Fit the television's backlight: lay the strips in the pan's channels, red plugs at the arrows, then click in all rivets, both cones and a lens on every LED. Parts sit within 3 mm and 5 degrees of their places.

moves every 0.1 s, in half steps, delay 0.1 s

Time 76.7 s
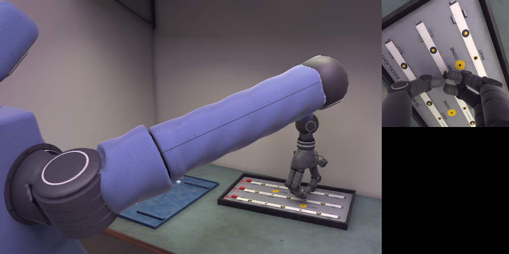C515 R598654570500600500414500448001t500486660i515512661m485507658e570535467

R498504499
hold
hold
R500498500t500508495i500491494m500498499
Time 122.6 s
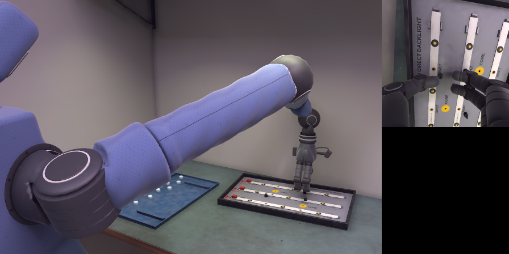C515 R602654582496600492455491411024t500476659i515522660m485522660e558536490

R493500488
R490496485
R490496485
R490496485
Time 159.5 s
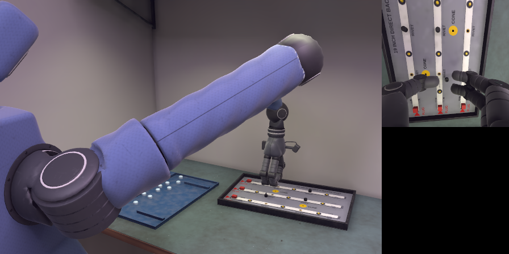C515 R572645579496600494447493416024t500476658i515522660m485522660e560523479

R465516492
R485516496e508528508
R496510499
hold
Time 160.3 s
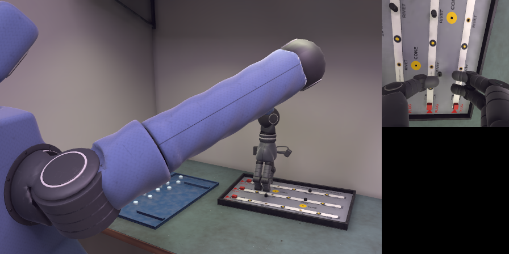C515 R565650577496600492455491411024t500476658i515522660m485522660e561526479

hold
hold
R496508501
R497518503
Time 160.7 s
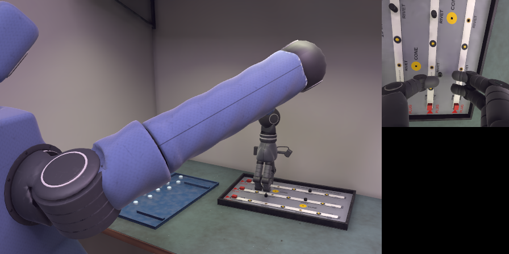C515 R565650577496600492455491411024t500476658i515522660m485522660e562527479

R498522501
R496516499
R494508492
R492500490
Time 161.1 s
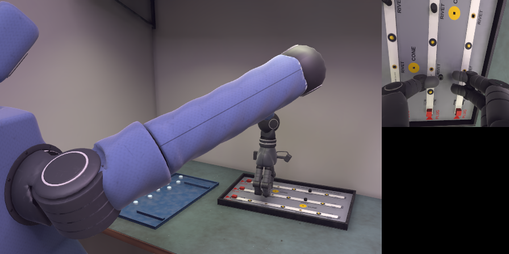C515 R565655577496600492455491411024t500476658i515522660m485522660e562529480

R491496487
R492496485
R492496485
R492496485
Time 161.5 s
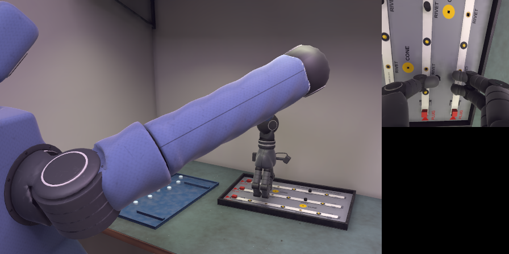C515 R563655575496600492455491411024t500476658i515522660m485522660e563530478

R492496485
R492496490
R495484496
R499472504
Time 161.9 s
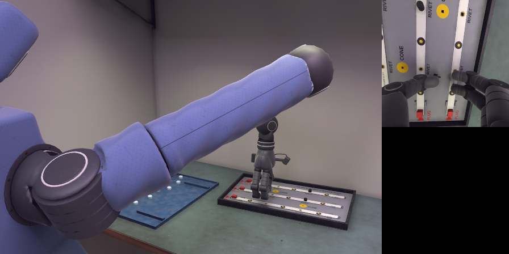C515 R562655572496600492455491411024t500476658i515522660m485522660e565529475

R501470504
R499476504
R499486502
hold
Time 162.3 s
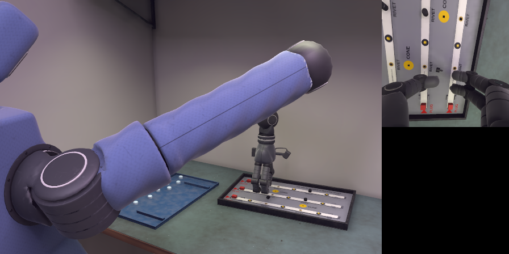C515 R563649573496600492455491411024t500476658i515522660m485522660e564527475

hold
hold
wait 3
R496494499500504500500t500501499i500498499m500498499
R498490499501510498500t500508496i500493497m500493497
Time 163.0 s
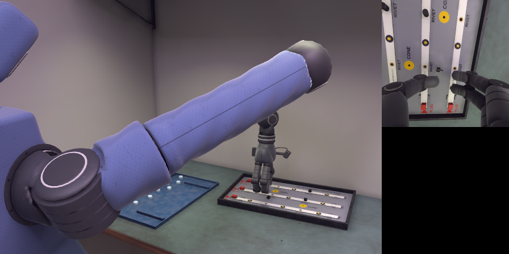C515 R563649573496600492455491411024t500476658i515522660m485522660e564527475

R498488499501520498500t500502499i500498499m500498499
R498488499501526498500t500509496i500493497m500493497
R498490499501532498500t500499503i500500502m500500502
R500492500501536498500t500503500i500497500m500497500e504508501
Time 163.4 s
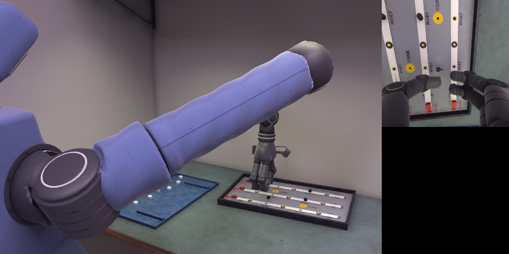C515 R563648573496600493443492418015t500481656i515518658m485518658e564527474

R500492500501536498500t500496503i500502502m500502502
R500492500499536498500t500498501
R500492500499536498500i500502501
R500492500501536498500
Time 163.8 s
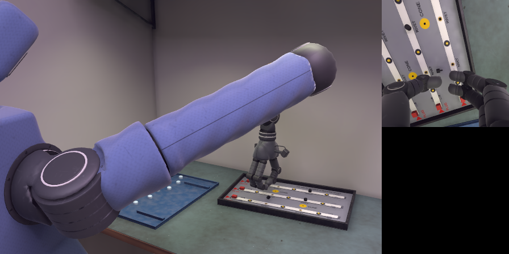C515 R563647574495600494423493437014t500481658i515517659m485517659e565528473

R500492500501536498500
R502494501499536498500
R501494502499536498500
R501494502499536498500
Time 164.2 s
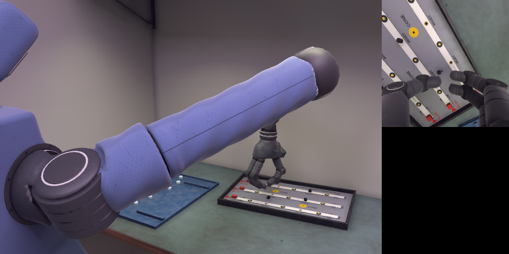C515 R564646574495600495408494460015t500480658i515518660m485518660e567531472

R502494501499536498500e500510506
R502496501499536498500
R501496502499536498500e493496509
R501496502499536498500e491488510
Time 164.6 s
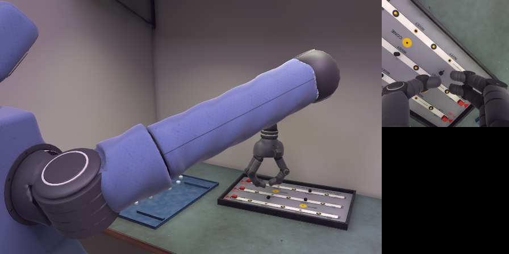C515 R565645574495600495401495484015t500480658i515518660m485518660e567532472

R502494501499536498500
R502496501499536498500e500508506
R502500501498536499500
R501498502498534499500
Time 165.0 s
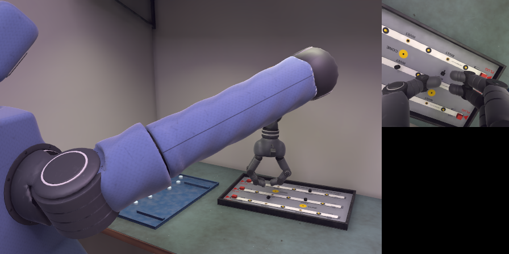C515 R566645575495600495401496515015t500480658i515518660m485518660e566531472

R501498502499536498500
R501498502499536498500e500510506
R502498501498536499500e495498509
R502496501498536499500e491490510
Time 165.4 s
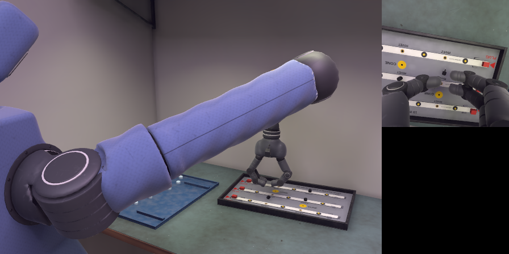C515 R567646576495600495409497542015t500480658i515518660m485518660e567533473

R502498501498536499500
R501500502498536499500
R502502501498534499500
R502502501498534499500
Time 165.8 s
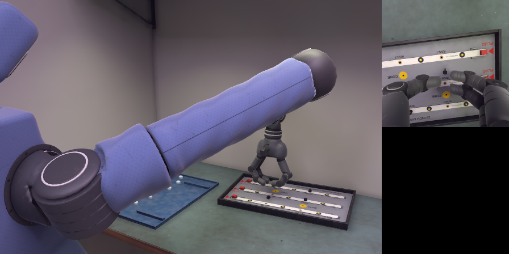C515 R568646576493600495424498565015t500480658i515518660m485518660e566532474

R500500500498536499500e503514505
R498502499498536499500
R498508499498532499500
R500514500500526500500
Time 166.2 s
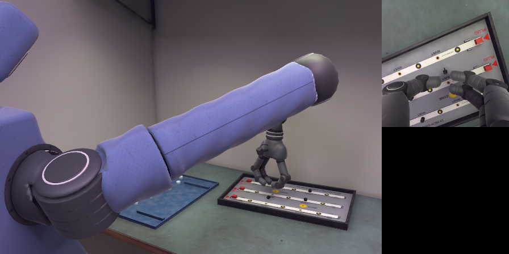C515 R568647576492600495445500583015t500480658i515518660m485518660e567534473

R498518499500514500500
R498520499
R498512499
R498502499500500500500
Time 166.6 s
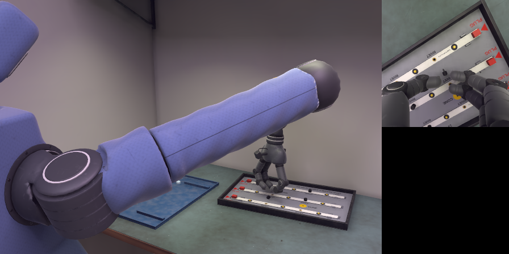C515 R569652577491600496456500590015t500480658i515518660m485518660e568538474

hold
hold
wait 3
R499502498500498500500
R499508498500496500500
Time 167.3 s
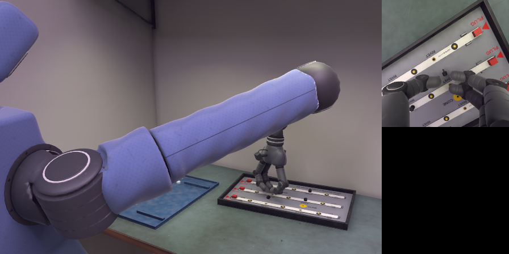C515 R569652577491600496455500590015t500480658i515518660m485518660e568539474

R498514499500496500500
R498518499500496500500
R496518499
R496512499e498506506
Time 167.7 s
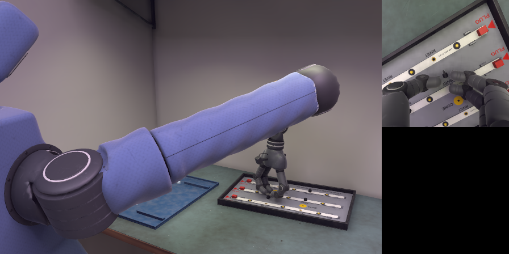C515 R569656577491599495453500588015t500480658i515518660m485518660e569540474

R498504499
hold
hold
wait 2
Rm500501501
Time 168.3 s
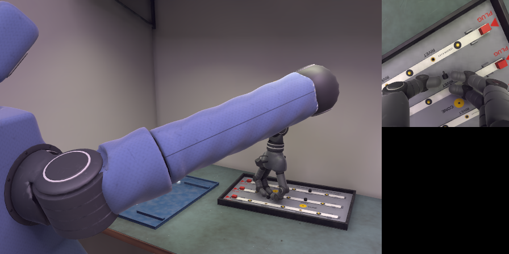C515 R569658577491599495453500588016t500480658i515518660m485518660e568540475

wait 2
Rt500505500i500495500m500496500
hold
Rm500495500
Rt500503500i500495500m500495500
Rt500503500i500495500m500496500
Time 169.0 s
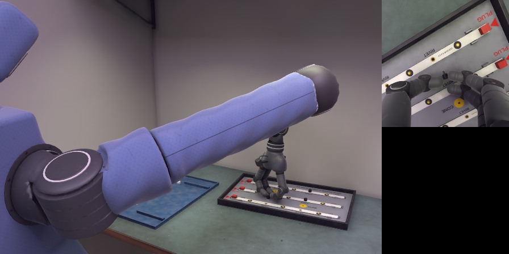C515 R569658577491599495453500588006t500485658i515514660m485514660e568541475

Rt500503500i500495500m500496500
Rt500498500i500500499m500496501
Ri500501499m500496500
Rt500502499i500497499m500500499
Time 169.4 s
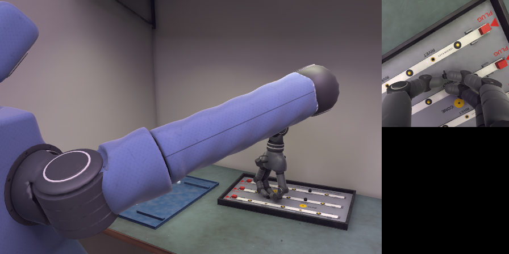C515 R569658577491599495453500588003t500485659i515511660m485509660e568540475

Rt500505498i500496499m500500499
hold
hold
R496492499
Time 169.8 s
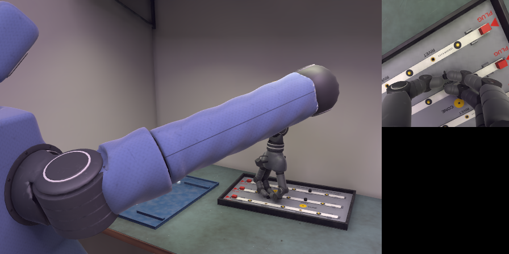C515 R569658577491599495453500588002t500486659i515512661m485509659e568541475

R496486499
R498480499
R498472499
R496472499
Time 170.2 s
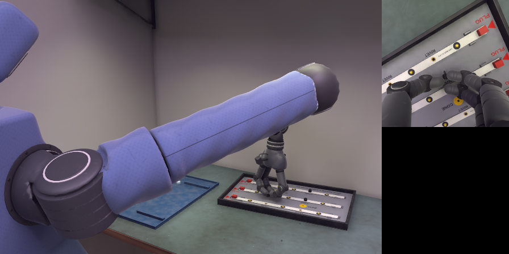C515 R569655577491599495453500588002t500486659i515512661m485509659e568540474

R496480499
R498488499
hold
Rt500503499i500495497
